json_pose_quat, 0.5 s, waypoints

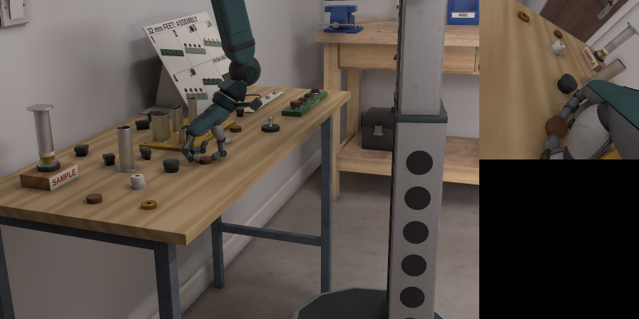R 399 240 1, 0 0 -100, 84 55 1, 16, tips 17 25 107, 17 69 108, 7 44 74. Base. Camera 8 1684 504, 20 -93 -32, -98 -20 -4
{"arm": {"position": [0.399, 0.240, 0.001], "rotation": [0.001, 0.476, 0.879, 0.003], "gripper": 0.016, "thumb": [0.017, 0.025, 0.107], "index": [0.017, 0.069, 0.108], "middle": [0.007, 0.044, 0.074]}, "base": [0.000, 0.000, 0.000]}

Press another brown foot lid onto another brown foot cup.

{"arm": {"position": [0.399, 0.240, 0.000], "rotation": [0.000, 0.479, 0.878, 0.002], "gripper": 0.001, "thumb": [0.017, 0.029, 0.104], "index": [0.019, 0.061, 0.106], "middle": [0.007, 0.044, 0.069]}}
